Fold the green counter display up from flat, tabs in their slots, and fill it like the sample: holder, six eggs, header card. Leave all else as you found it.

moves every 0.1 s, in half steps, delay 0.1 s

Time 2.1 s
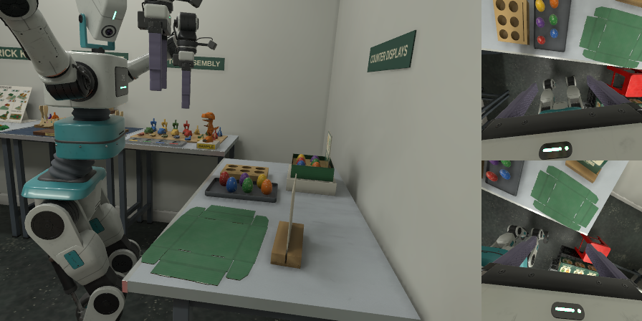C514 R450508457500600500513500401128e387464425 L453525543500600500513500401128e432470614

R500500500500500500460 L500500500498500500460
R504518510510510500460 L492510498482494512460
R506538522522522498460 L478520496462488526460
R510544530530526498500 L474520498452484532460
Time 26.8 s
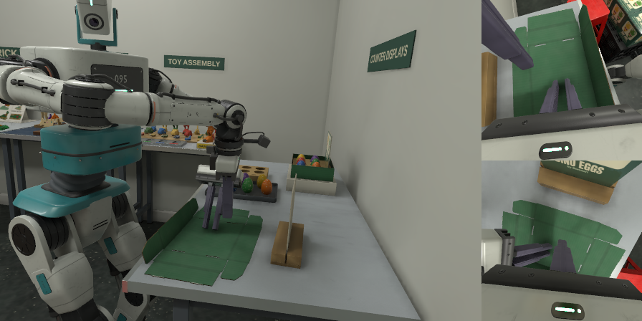C514 R495586455501599512500512401000e431514407 L483602468489586450403500523018e485538577

R502496484496464498500 L508484500502496500540
R502496484496464498500 L502488498500498500540
R504498482496466498500 L500496500500500500540
R504498482496466498500 L500498500500500500534
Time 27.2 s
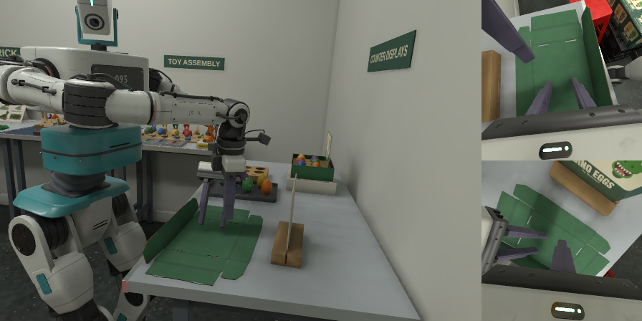C514 R496585451500600509524509403000e431513407 L484599468490587451402500520062e486537576

R502498482496464498500 L502502500
R502496482496464498500 L500504500
R504496480496466498500 L500508500
R504498482496466498500 L500510500
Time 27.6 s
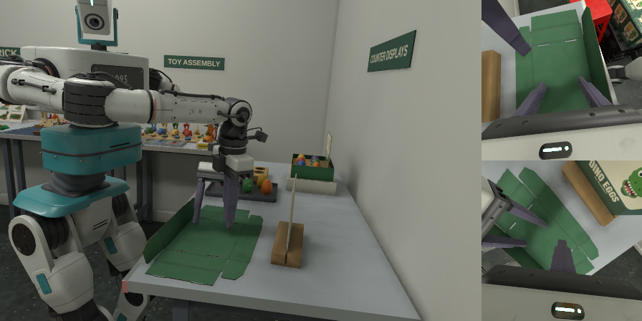C514 R497584447499600506553505415000e431513407 L484600468490587451402500520086e485538576

R502498482496464498500e502490500 L500514502
R502498482494464498500e502486500 L500518504
R504498482494466498500 L500520504
R504498482496464498500 L500524506
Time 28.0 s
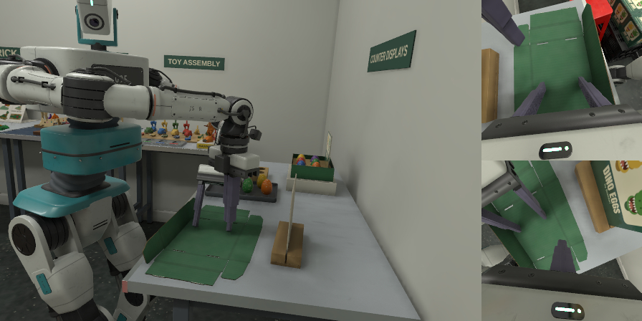C514 R497584443500600502574501433000e431511407 L484602468490586450402500520085e485539577

R508498472498464500500 L500526506
R512500462498464500500
R518502450498464500500
R522502440500466500500
